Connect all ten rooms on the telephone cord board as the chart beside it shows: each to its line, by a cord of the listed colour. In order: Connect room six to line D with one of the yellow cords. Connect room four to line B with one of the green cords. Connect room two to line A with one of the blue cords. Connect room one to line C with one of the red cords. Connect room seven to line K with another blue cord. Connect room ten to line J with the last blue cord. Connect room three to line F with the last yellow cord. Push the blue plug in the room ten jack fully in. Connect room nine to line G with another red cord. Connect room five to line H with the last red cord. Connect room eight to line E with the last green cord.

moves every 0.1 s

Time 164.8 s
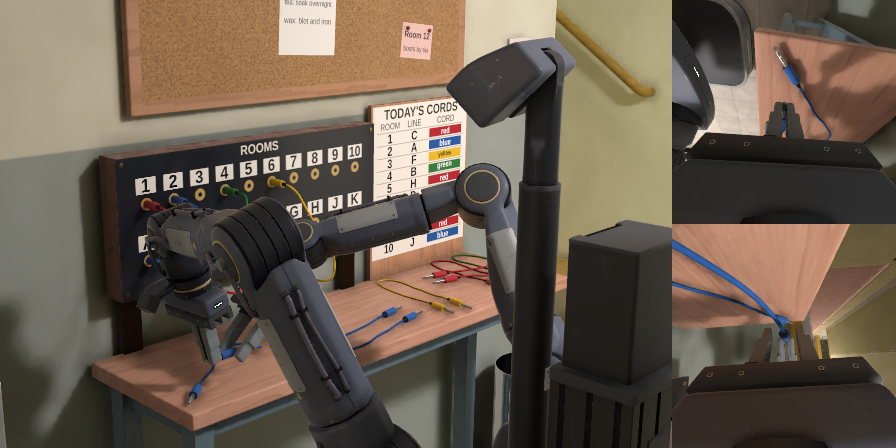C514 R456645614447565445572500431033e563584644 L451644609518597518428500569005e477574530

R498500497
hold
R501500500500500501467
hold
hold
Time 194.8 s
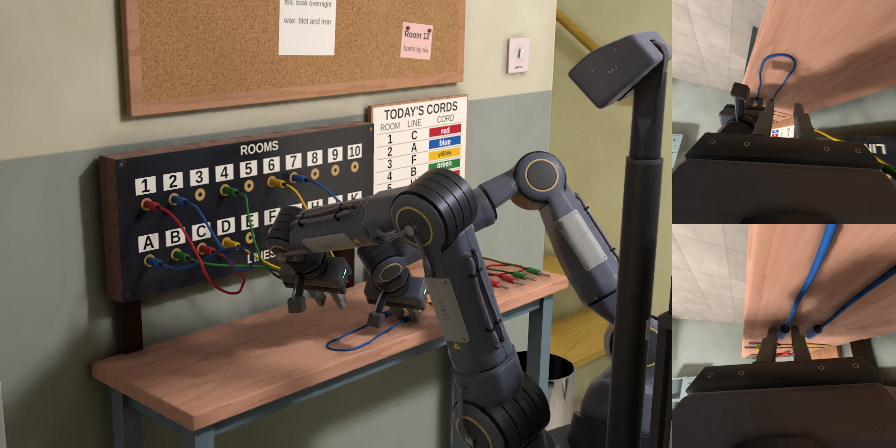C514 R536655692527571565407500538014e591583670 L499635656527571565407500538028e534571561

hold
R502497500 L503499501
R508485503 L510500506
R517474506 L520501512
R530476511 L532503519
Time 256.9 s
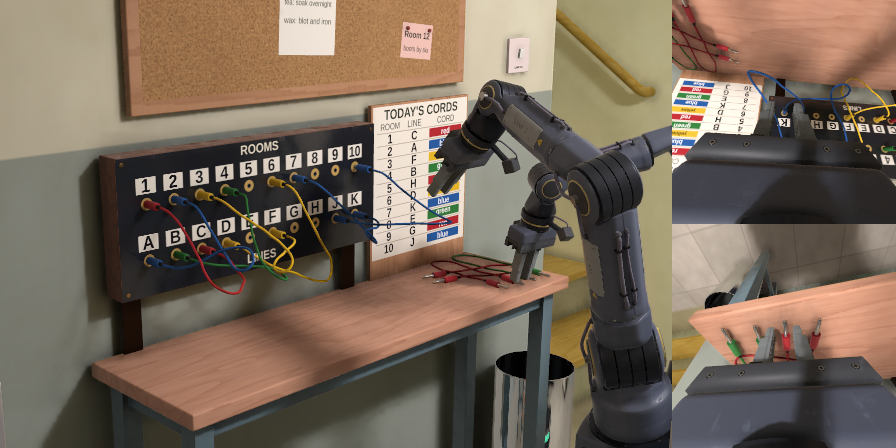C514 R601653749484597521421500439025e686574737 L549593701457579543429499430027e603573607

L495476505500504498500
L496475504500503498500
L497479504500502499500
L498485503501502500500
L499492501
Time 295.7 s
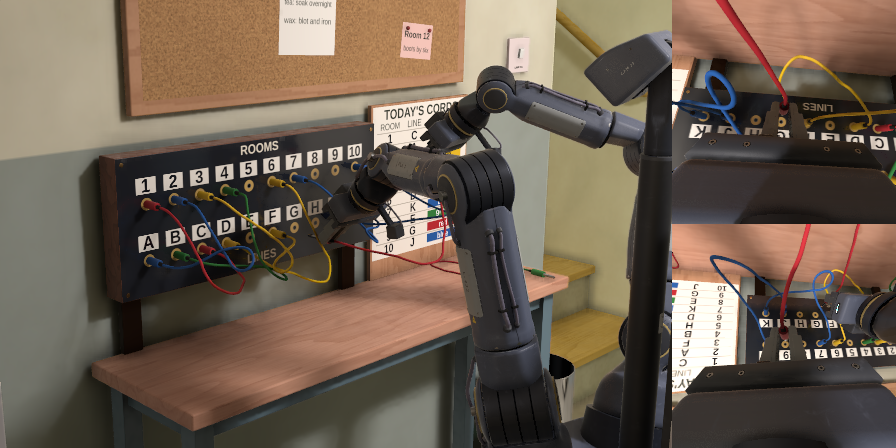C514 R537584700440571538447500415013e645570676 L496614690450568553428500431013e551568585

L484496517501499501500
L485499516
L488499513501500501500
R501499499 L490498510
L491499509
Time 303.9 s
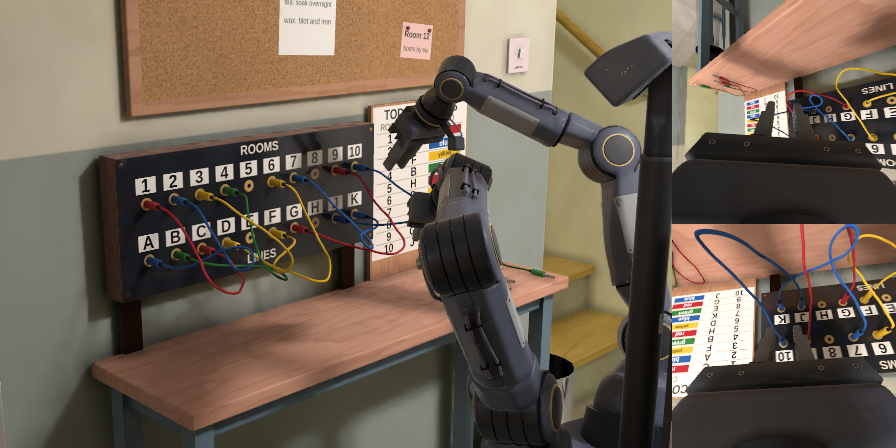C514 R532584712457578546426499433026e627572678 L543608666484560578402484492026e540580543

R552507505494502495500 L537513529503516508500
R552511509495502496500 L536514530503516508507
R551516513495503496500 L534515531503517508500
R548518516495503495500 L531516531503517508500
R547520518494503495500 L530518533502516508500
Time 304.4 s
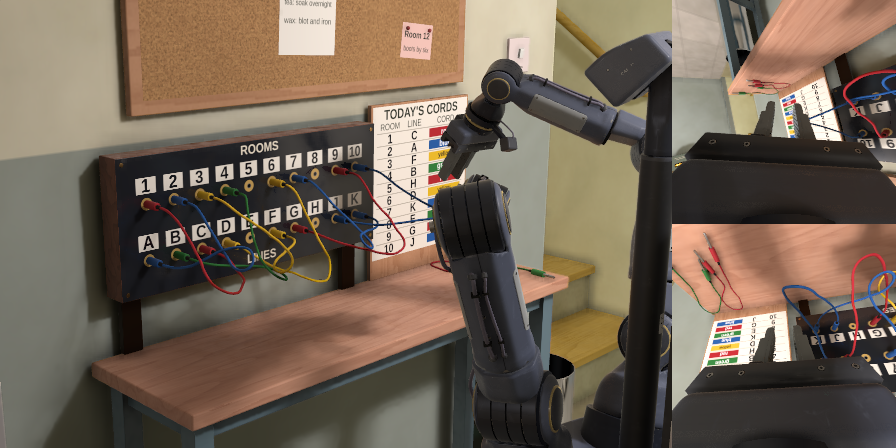C514 R559591718466585540423499437026e650571675 L562617682501555584407469521026e546572558

R546522518494503496500 L528518534502516508500
R542525518495503496500 L525518535503516508500
R537528517495502495500 L523519535503516508500
R532533518495502495500 L523521536503517508500
R526536518495503496500 L522520536503516508500
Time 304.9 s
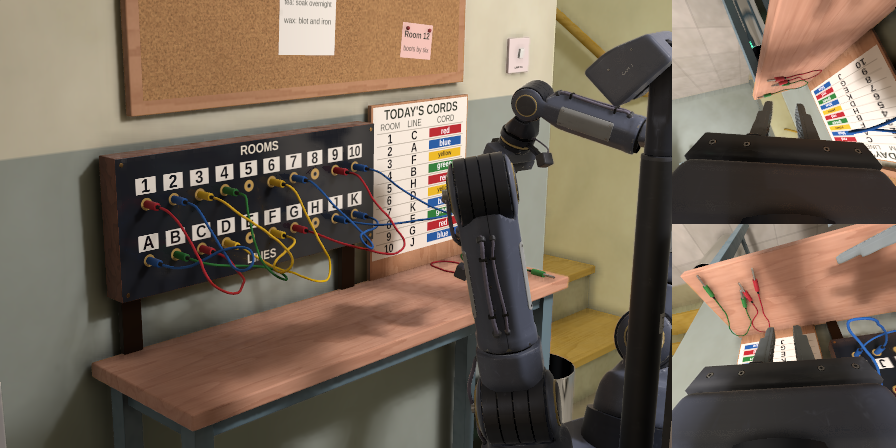C514 R581606728474591532420499441026e662571670 L576628702518553583424454546033e551568582

R521541518495503495500 L523520536503516508500
R517545518495502495500 L523520535502516508500
R513547517495502496500 L517515527502513506500
R512547517495503496500 L513511519502510504500
R509536513496502497500 L507504509
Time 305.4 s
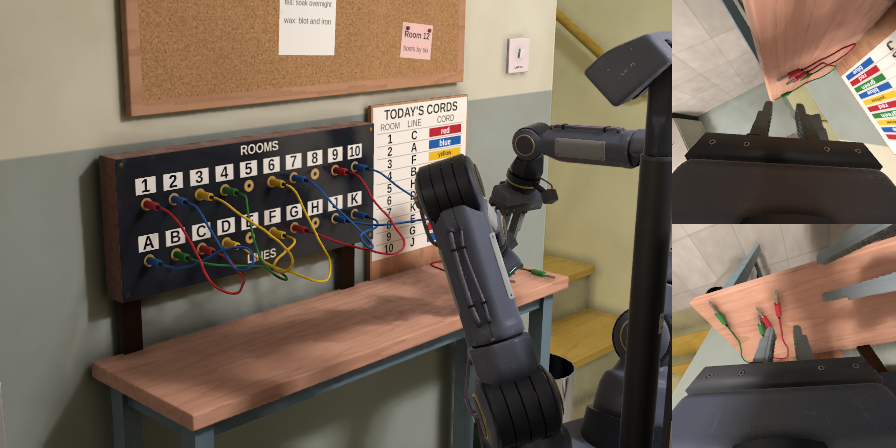C514 R590632738483596524417499445026e659571673 L587637719532553579444443561033e543574605

R506526509497501498500
R504513504499501499500
hold
hold
hold
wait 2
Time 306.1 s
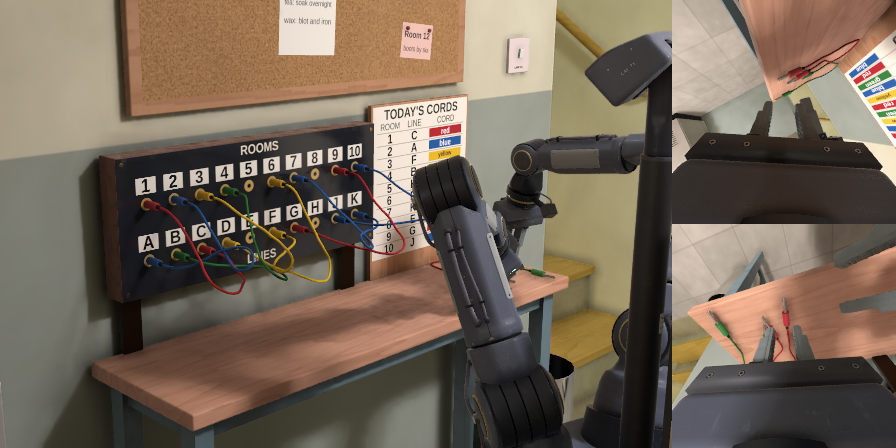C514 R592639741485597522416499446026e657571675 L587638719533552579445443561033e543574606

R499499499
R498499498 L499499498
R498499498 L499499498500501501500
hold
L500500500500500500500
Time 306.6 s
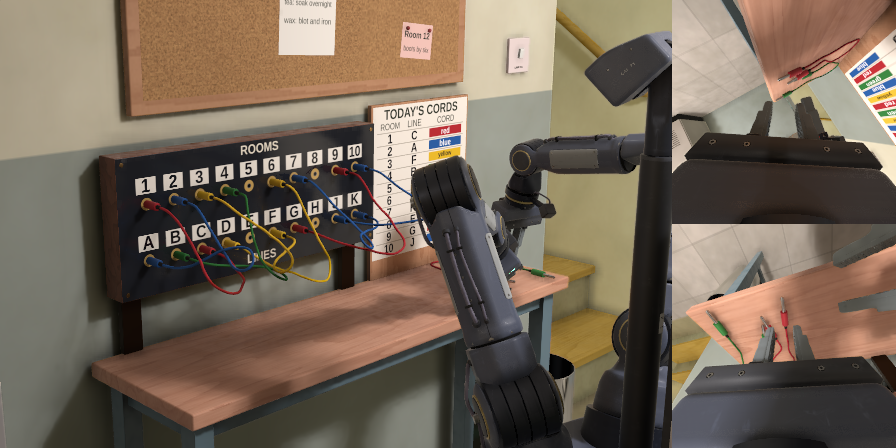C514 R591639741485597522416499446026e657571675 L587638719533553578446443562033e543574606

hold
R501506498 L500499499
R502519497500499499500
R502528496500498499500
R501529496500497500500
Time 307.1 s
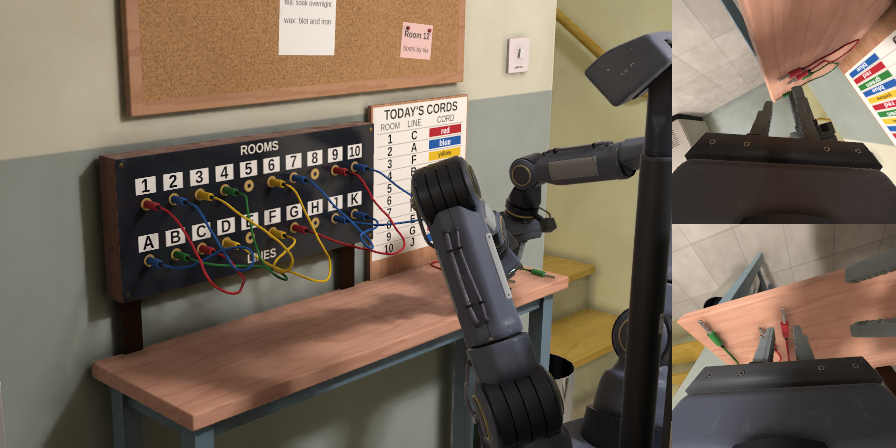C514 R592648740486597521417500444026e656572676 L587638719533553578445443561033e543575606

R502525497
R501520498
R500513498
R500505499
hold
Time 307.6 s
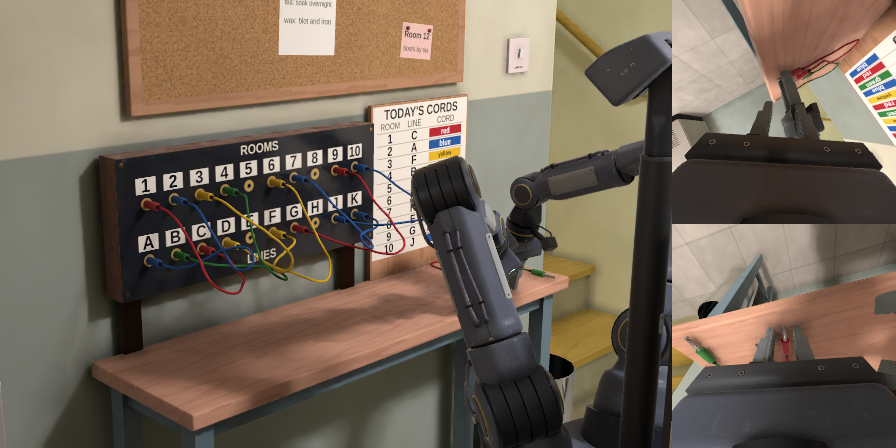C514 R592656739485597521418500443026e655572677 L587638719533553578445443561033e543575606

hold
R500499499500500500474
hold
hold
hold
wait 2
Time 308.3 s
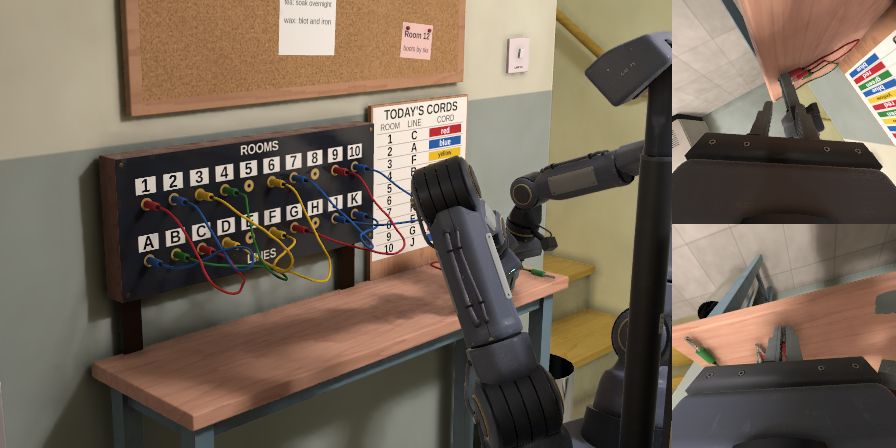C514 R592656739485597521418500443005e655572677 L587638719533553578445443561033e543575606

R500495499 L497501504
R500487499501499500500 L490504515
R499483499501495500500 L485507524
R499486500500490500500 L484508526
R500490501500485500500 L486507521
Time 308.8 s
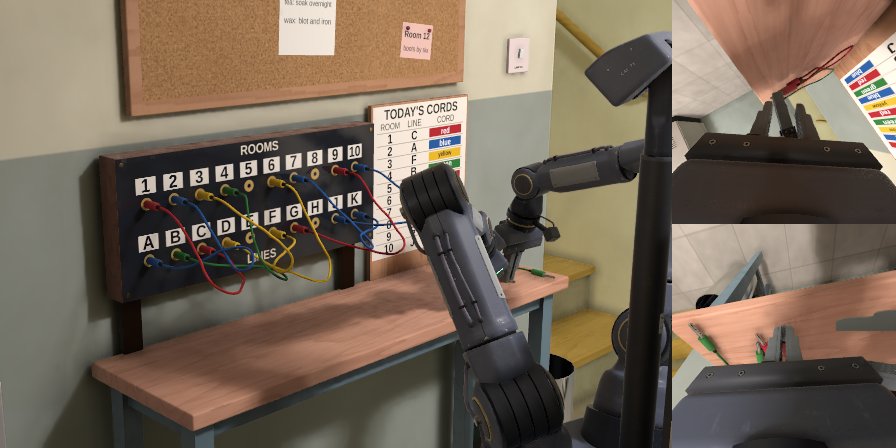C514 R592651740484597520423500437005e656572676 L582641729533553578446443562033e538580615

R500494501500484500500 L494502509
R500495501500484500500 L499499501
R499495501500483500500
R499496501500483500500
R500497500500483500500
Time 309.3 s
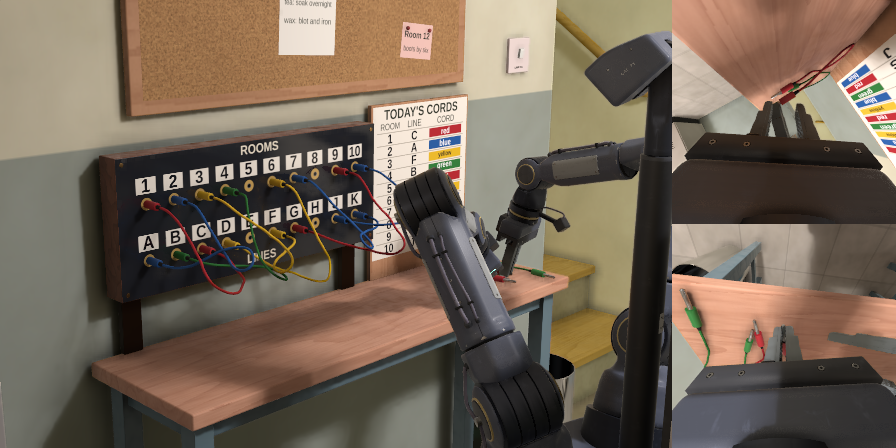C514 R592648741478597514446500416005e656572677 L580642732533553578445443561033e537581617

R500496500500482500500
R500496501500482500500
R500497501500483500500
R499497501500483500500
R500497500500482500500
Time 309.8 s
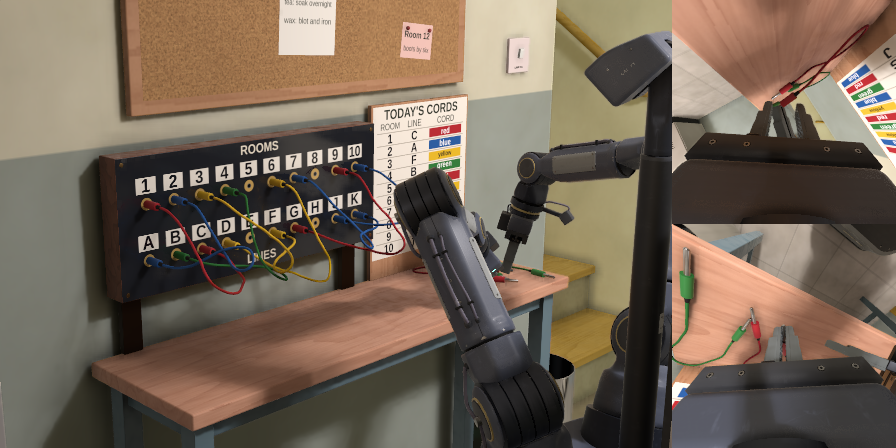C514 R592647742475597505477500403005e655573679 L580642732533553578445443561033e537581617

R500497500501482500500
R500497501501483500500
R500498501500483500500
R500498501500482500500
R500497500500482500500
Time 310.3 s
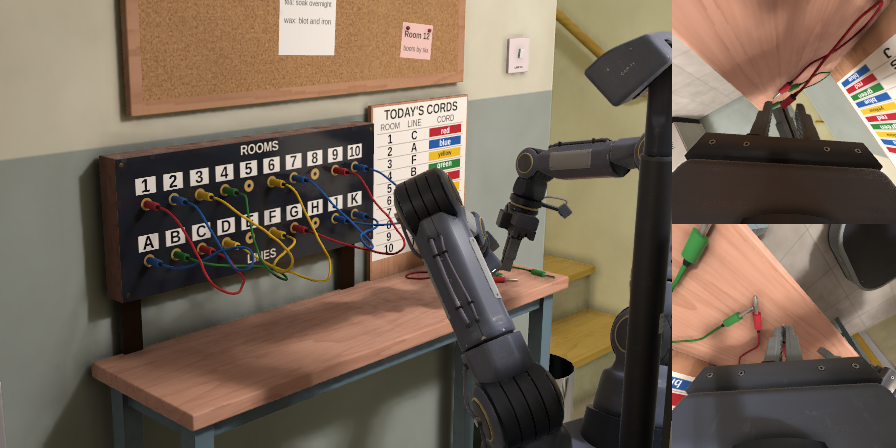C514 R592646743475597497511500401005e653574683 L580642732533553578445443561033e537581617

R501497500500482500500
R501498500500483500500
R500497501500482500500
R500497501500482500500
R501498500500482500500
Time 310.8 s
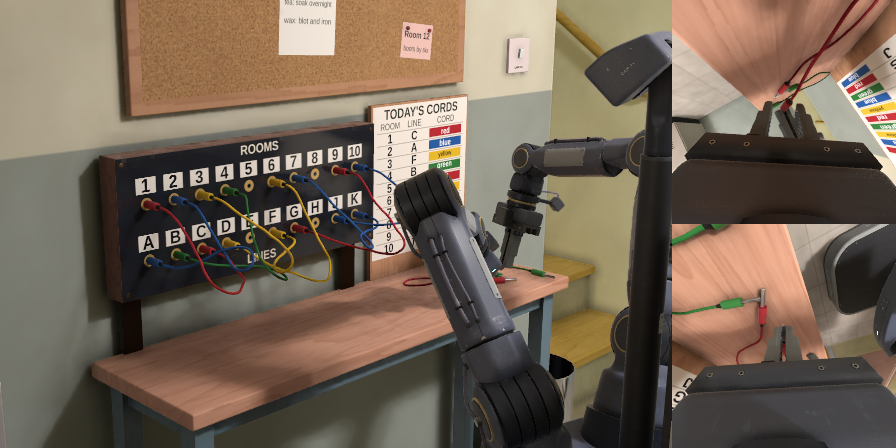C514 R592645744477597488544500410005e650575687 L580642732533553578445443561033e537581617

R501497500500482500500
R501497501500485500500
R501498501500488500500
R500498500500492500500
hold
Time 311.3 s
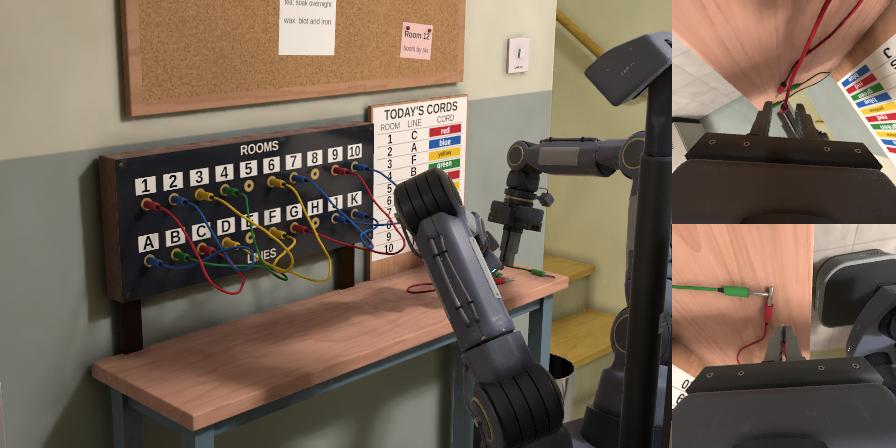C514 R592644744481597483566500425005e648577691 L580642732533553578445443561033e537581617

hold
R500499498
hold
L502500502
L508503510
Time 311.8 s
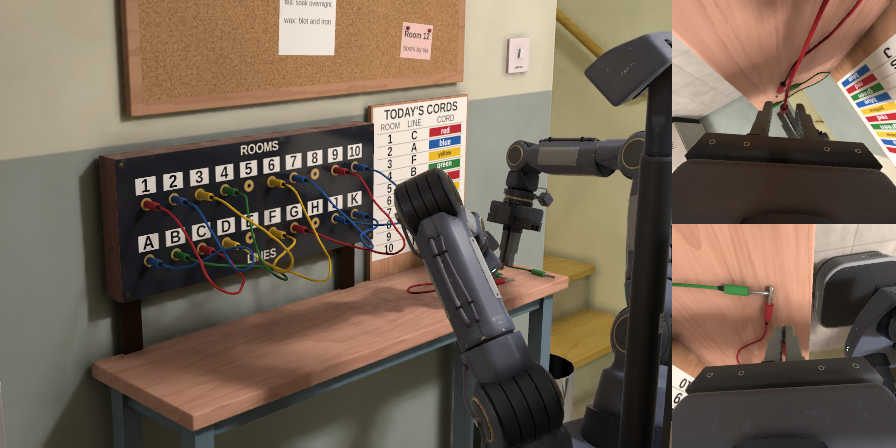C514 R592644744481597483566500425005e648577691 L580642732533553578445443561033e537581617

L512505517
L514505519
L511504514
L506501506
hold
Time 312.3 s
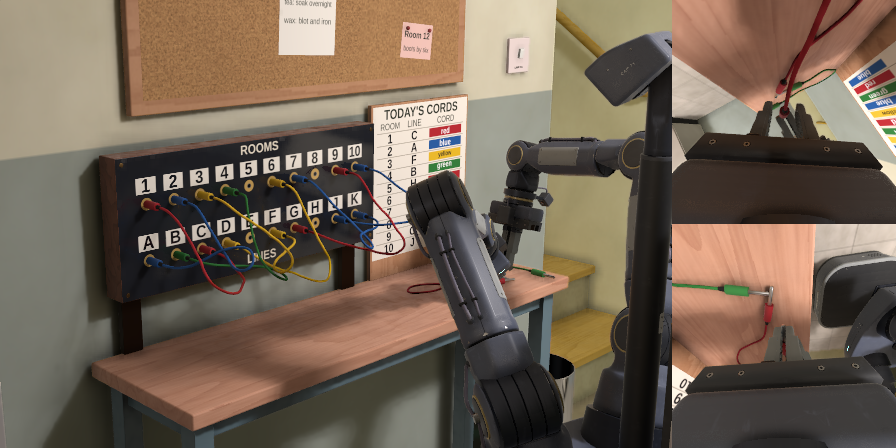C514 R592644744481597483566500425005e648577691 L586644740533553578446443562033e542584625

hold
L500499499500500500467
hold
hold
hold
hold
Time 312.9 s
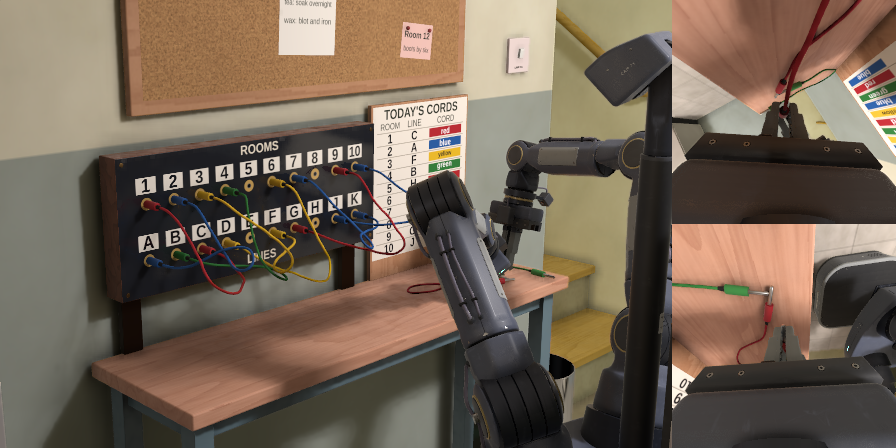C514 R592644744481597483566500425005e648577691 L586644740533553578446443562013e542584625

hold
R500499499500500500520
hold
hold
hold
hold
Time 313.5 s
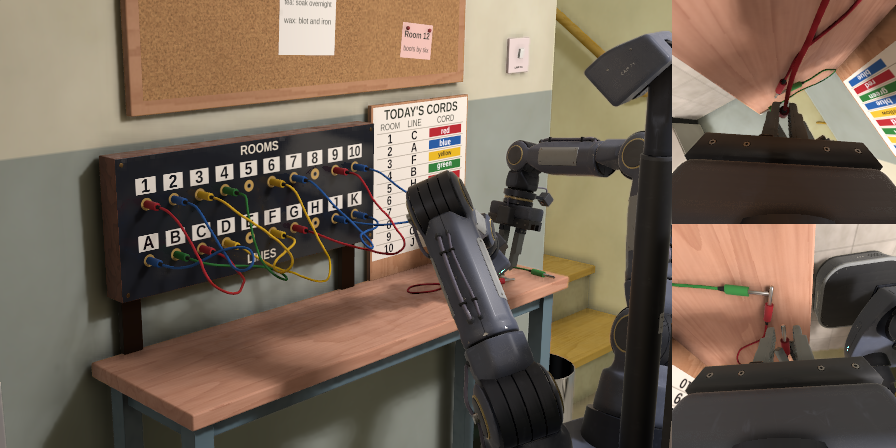C514 R592644744481597482566499425025e648577691 L586644740533553578446443562012e542584625

hold
R502495501501501500500
R506487505501503500500
R506484507500507500500
R502490504500511500500
R498496502500514500500 L499499495
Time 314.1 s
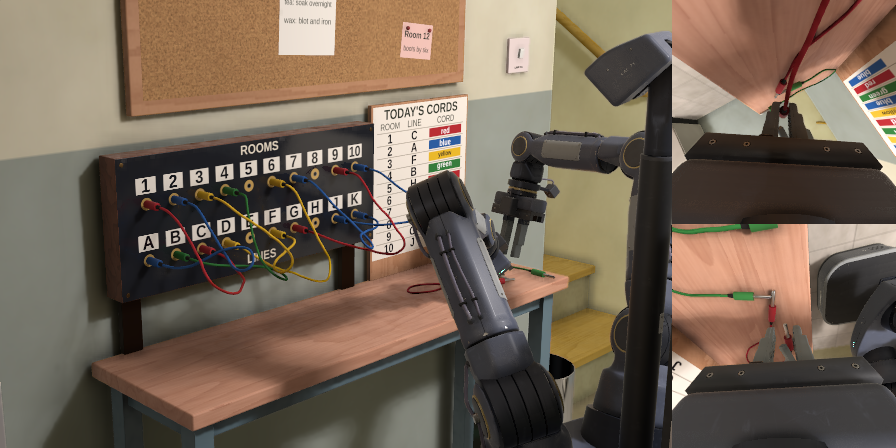C514 R594639747479597485558500419025e649577690 L586644740533553578446443562012e542584625

R497498501500515501500 L498498487
R497499500500512500500 L497498481
R498499499501506500500 L497497479
L497498479
R500498499500500500500 L497498480
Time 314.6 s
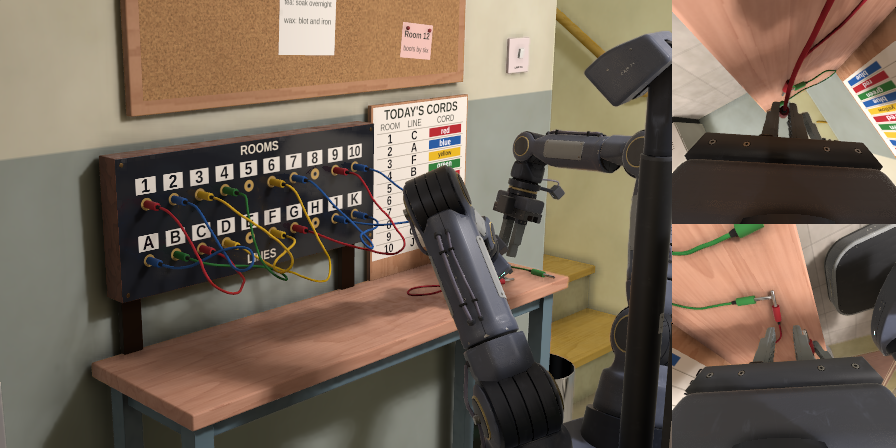C514 R593639747477597489543501410025e650576688 L585644731533553578446443561012e540580618

R500499499 L498498483
hold
L500499497
L500499499
hold
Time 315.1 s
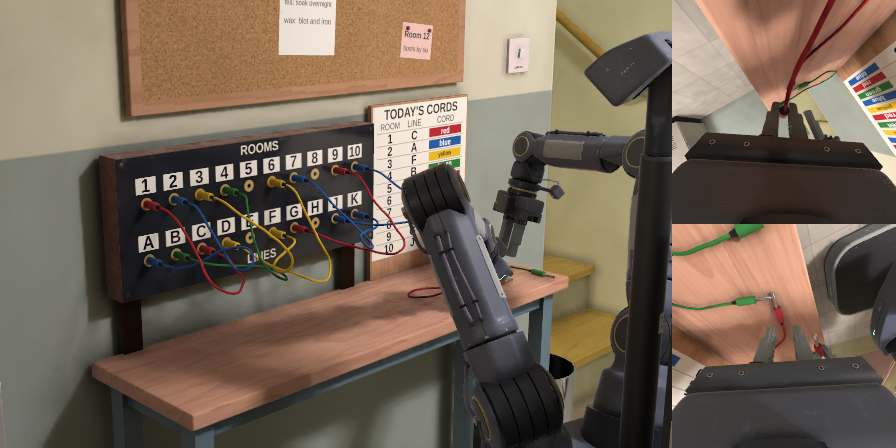C514 R593639748477597489544500410025e649576689 L584643727533553578446443562012e540579614

R500502499500499500500
R500508501500497500500
R501517504500494500500
R501525507500492500500
R501528506500492500500
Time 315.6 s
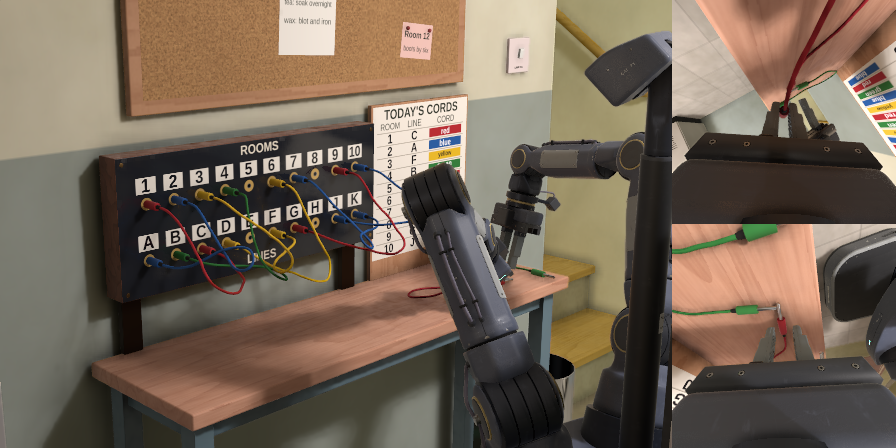C514 R593648750478597486552500415025e648578692 L584643727533553578446443562012e540579614

R500523503501494500500
R501517502
R503511502500499500500
R504507501
R504503501
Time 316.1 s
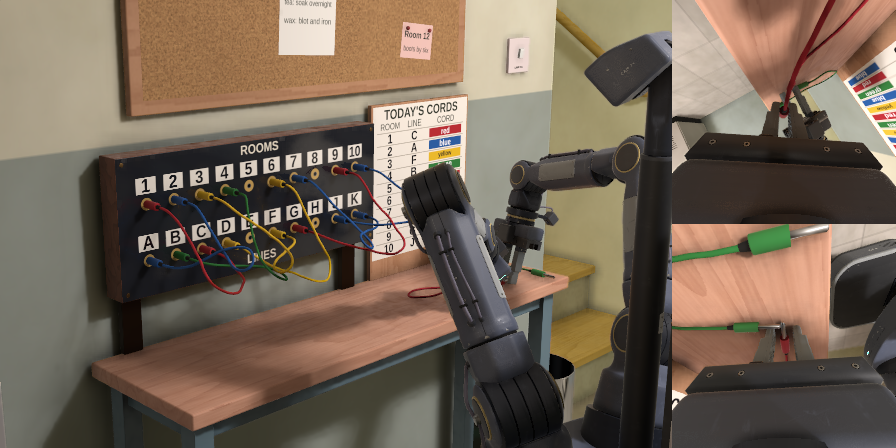C514 R594656752478597485556500417025e647580695 L584643727533553578446443562012e540579614

R503500501
hold
hold
R500498499501500500475
hold
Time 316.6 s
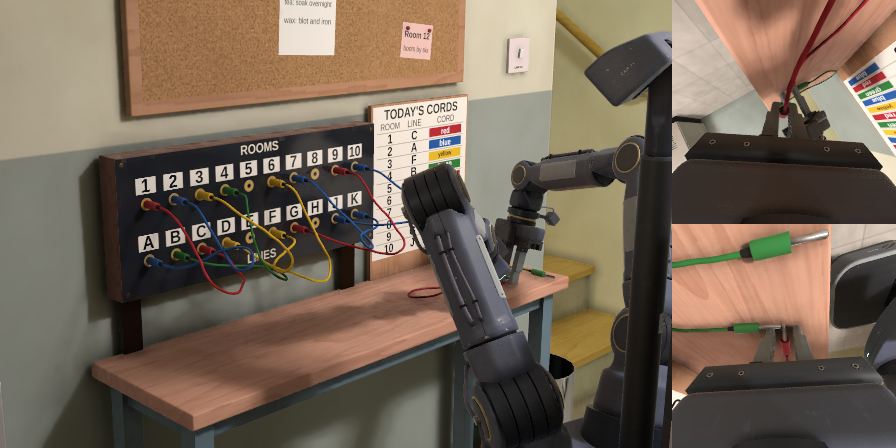C514 R595656752478597486556500417025e647580695 L584643727533553578446443562012e540579614

R500499499500500500500
hold
hold
hold
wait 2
R500491497 L502494495498498499500
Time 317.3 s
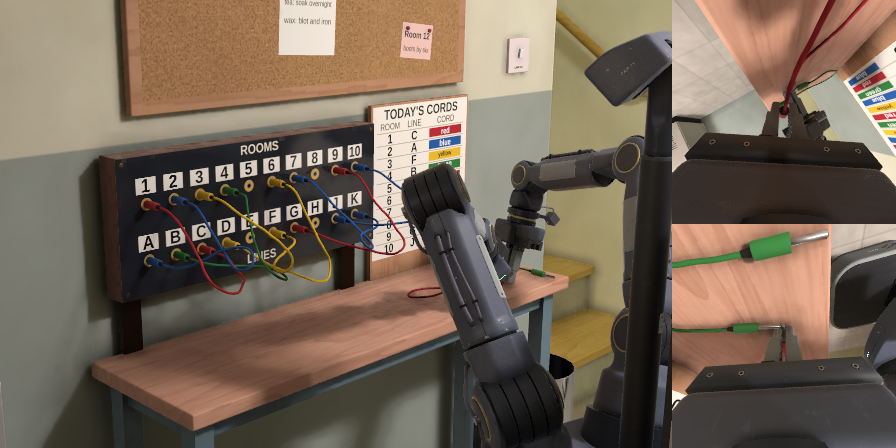C514 R595656752478597486556500417005e647580696 L584643727533553578446443562012e540579614

R500481494 L503487489494496496500e513489489
R500472490500499500500 L505481483490494494500e516487482
R499466485500498501500 L505478479487493493500e515488479
R501463475499497501500 L503477476486492492500e512489478
R503463466498495501500 L501477473486492492500e509490478
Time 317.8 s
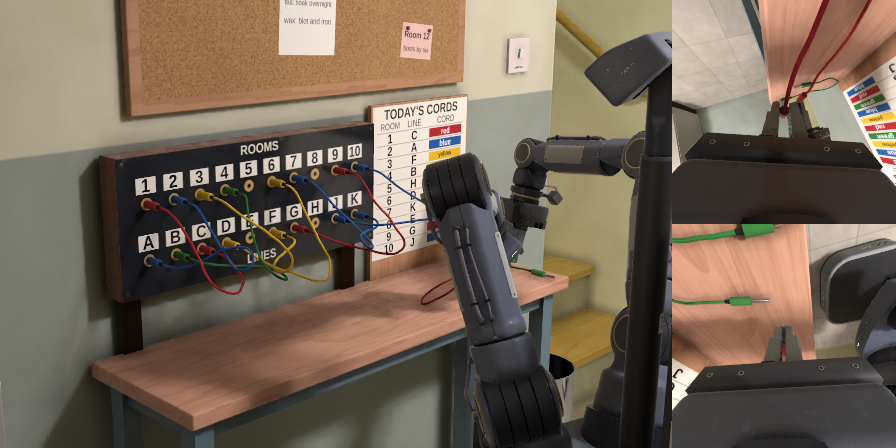C514 R595641745478596485558500419005e650576689 L586634718531564570433463564012e547572604

R504466463498494501500 L500478472486493492500e506493479
R503465461498493502500 L499479471486492491500
R500467460497493502500 L496479471487491492500
R495469460497493502500 L493478471488491493500
R490472461498493501500 L489478471490491494500
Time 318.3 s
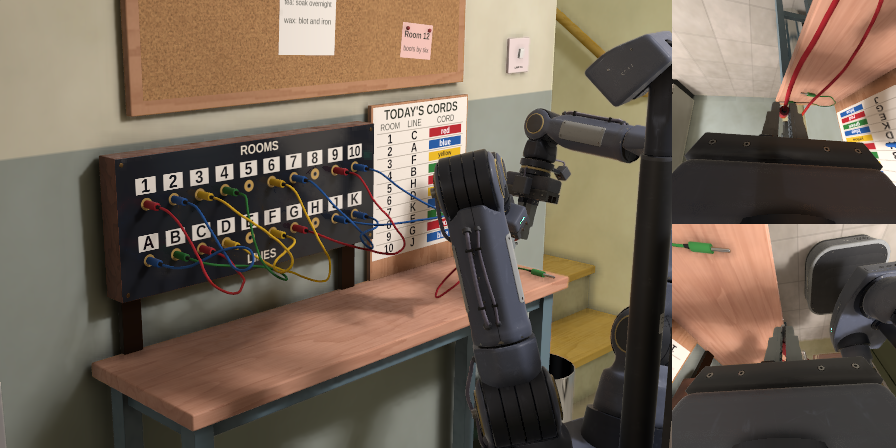C514 R595623725477595478568499426005e657572676 L584622703531575558419489558012e549569593

R484473461498493501500 L485478470492490495500
R478475461498493502500 L479477470495488496500
R474478461497493502500 L473477470496487498500
R472479461497493502500 L468477469498486499500
R471481462498493502500 L466478469500485500500
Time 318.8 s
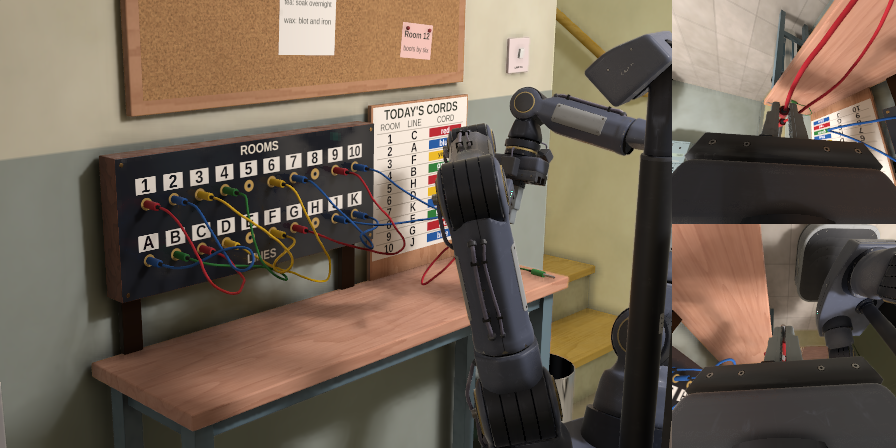C514 R583610704478593471577499436005e657572675 L571610686524579557408500538012e548569575

R469483463498493502500 L464477469500485500500
R467485464498493502500 L463476469500484500500
R465490466498493502500 L463476471501484501500
R463493468498493502500 L463477472501485501500
R461496470498493501500 L461479475501485501500
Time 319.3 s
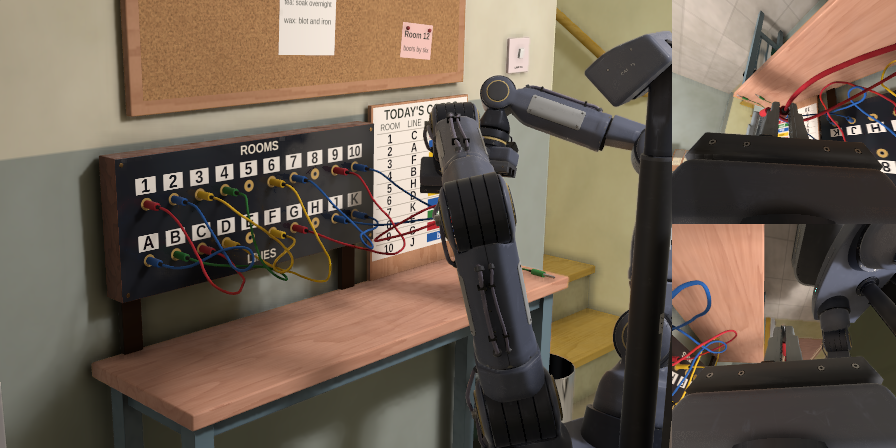C514 R564603685479591465584499446005e647572680 L551598670506579561401500510012e547572558

R459500471498493501500 L459482478502485501500
R458502472498493502500 L455484482504485501500
R458502472498493502500e460508511 L452486485505485501500
R467502478499494502500 L450490489505485502500
R476502485500495502500 L447492493506484503500
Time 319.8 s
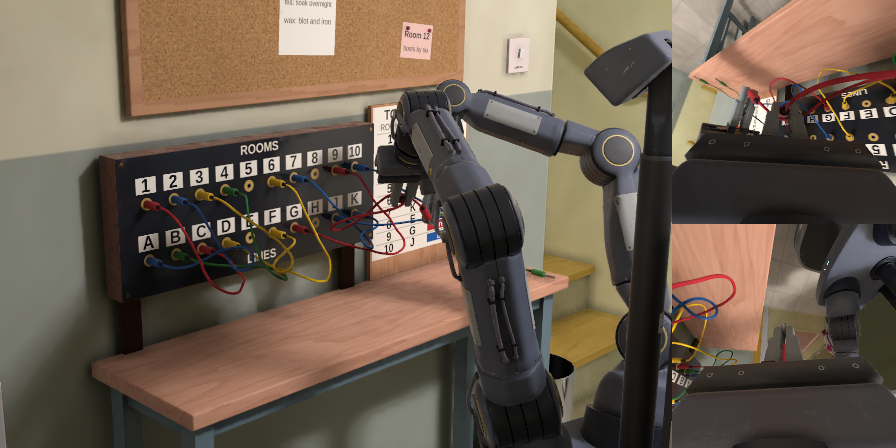C514 R542603671481589459590499456005e627575686 L526590660488575565402499482012e548574550

R488501492500497501500 L447493495506485503500
L447494495506485502500
L449496497506485502500
L452498500505485502500
L454502505504485502500
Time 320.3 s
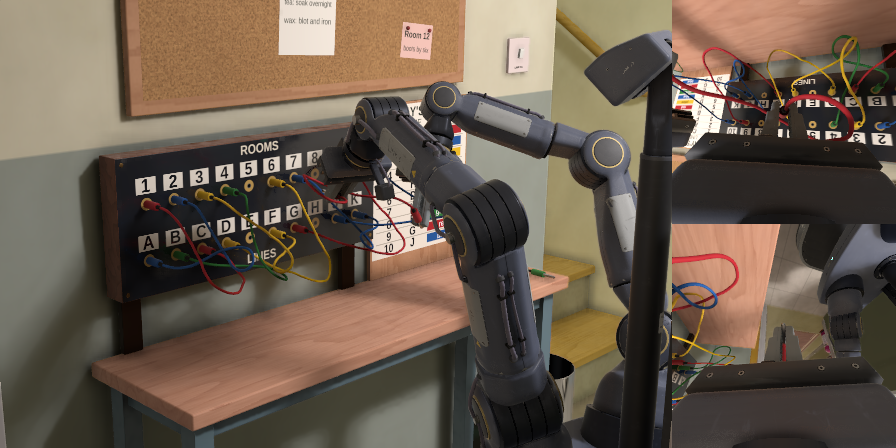C514 R539603668481589459591500459005e623576686 L497588659466567566411499455012e549573553

L458505511503485502500
L464509517502485502500
L470512521501486501500
L478511519501489501500
L485508514500492501500
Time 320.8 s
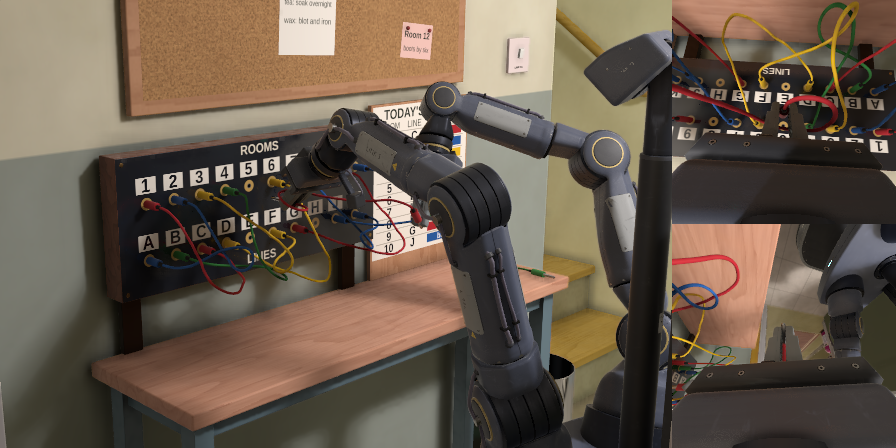C514 R538603669481589459591500459005e623576686 L478593668449564557425500434012e546570567

L492503507500495500500
hold
L501499499
hold
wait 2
R502500500 L501499500
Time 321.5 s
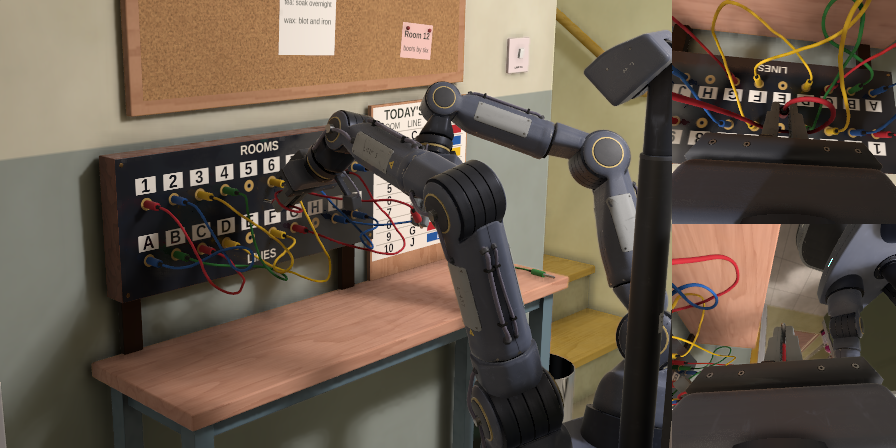C514 R538603669481589459591500459005e623576686 L476595670447564555428500430012e545570570

L502499500
R502499500
hold
hold
hold
R504506502 L504498497499504500500
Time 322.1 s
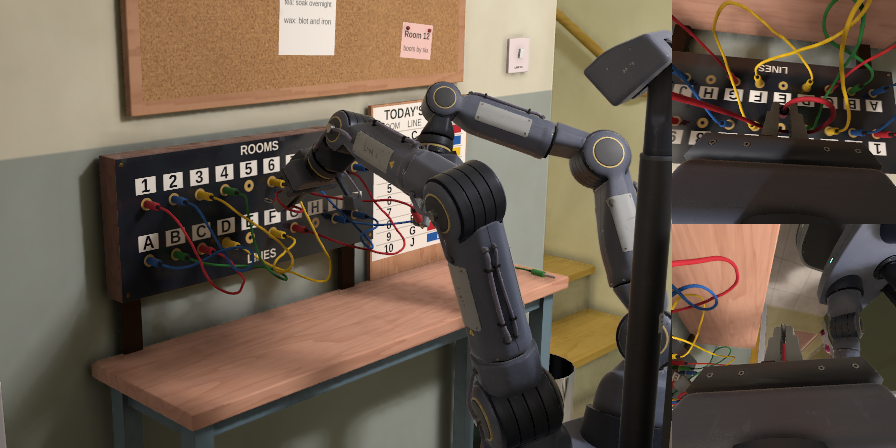C514 R539603669481589459591500459005e624576686 L476594670447564555428500431012e545570570

R506512504 L509497494498508500500
R507513505 L513495490497512500500
R507513506 L517494487496516500500
R505508503 L518494486496518499500
L519495486495518499500
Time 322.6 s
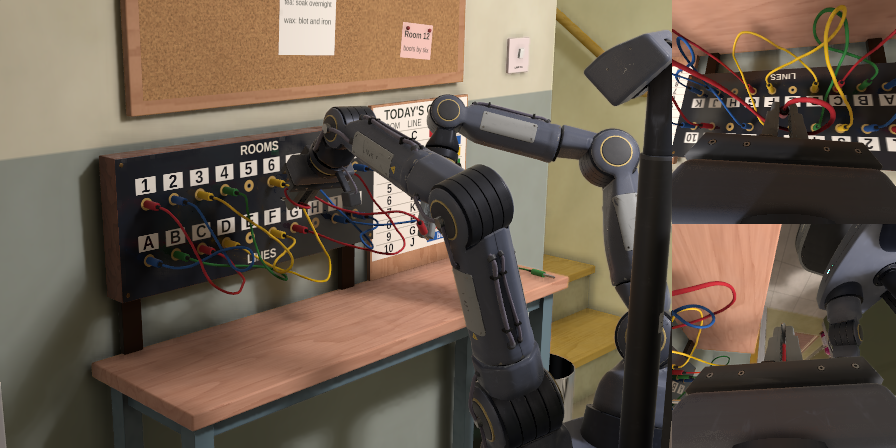C514 R542610671481589459591500459005e628576687 L483592664461568562413496450012e546571563

L520495487495518500500
L520495488496517500500
R501499500 L521495488496518500500
L521496489495517500500
L522497490495517500500
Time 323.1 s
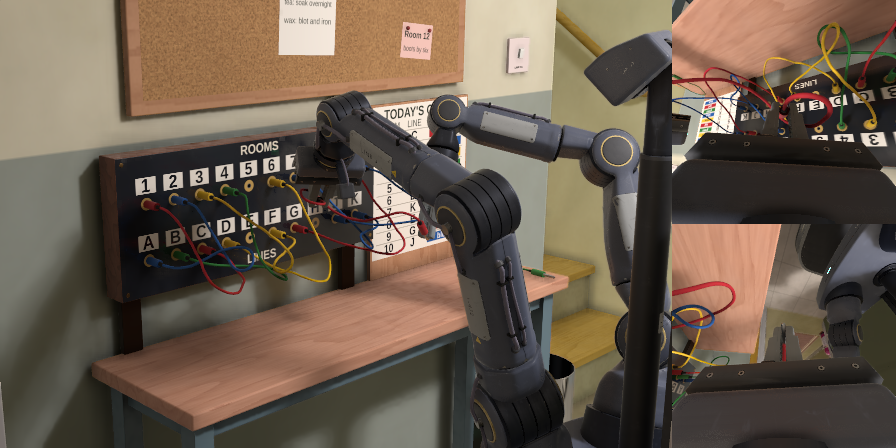C514 R542610671481589459591500459005e628576687 L494590658483574565402493482012e548571559

L523498491495517500500
L523498491496517499500
L524497491496518499500
L523498491495517500500
L524498492495518500500
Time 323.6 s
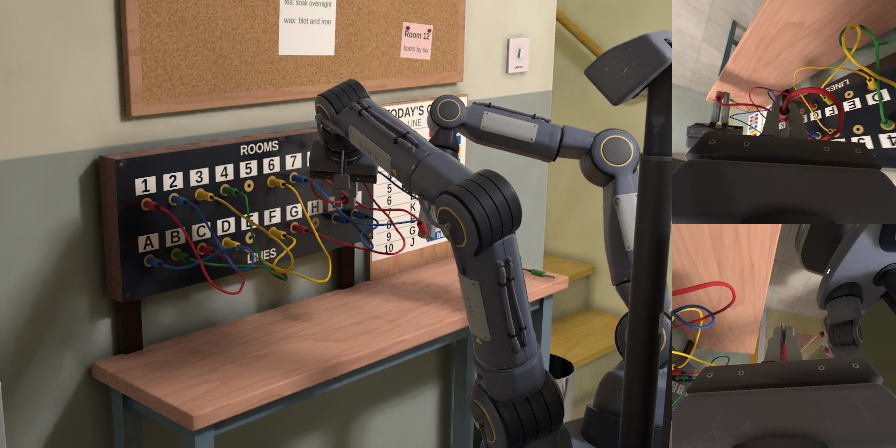C514 R542610671481589459591500459005e628576687 L506589653504579561401493515012e548571559

L524498492495518500500
L524498491495517500500
L524498491496517500500
L523498491496517499500
L523498490495517499500
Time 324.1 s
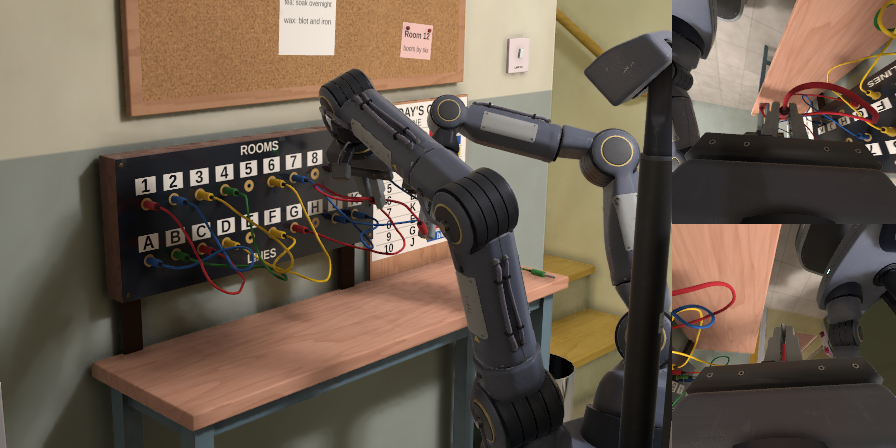C514 R542610671481589459591500459005e628576687 L519589648523584549412496548012e547571561

L522498491495517500500
L519499492496514500500
L513499494498509500500
L508498496499505500500
hold
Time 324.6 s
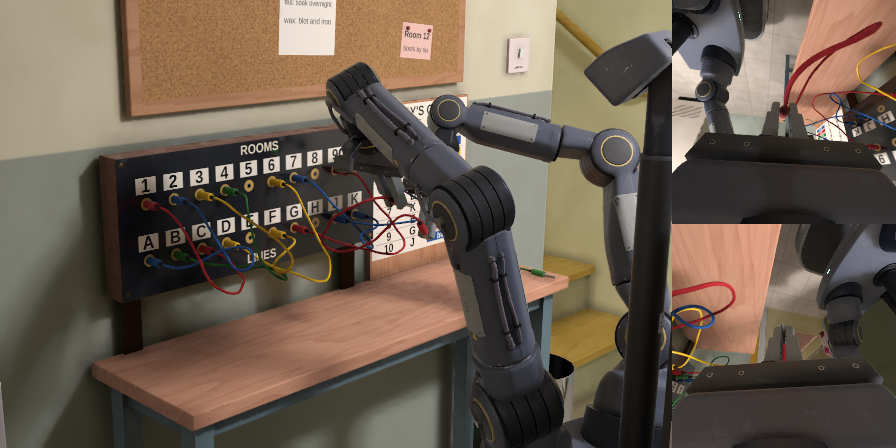C514 R542610671481589459591500459005e628576687 L527588644533587538425500566012e546571563

hold
L501500500500500500500
hold
hold
L498498501501496500500
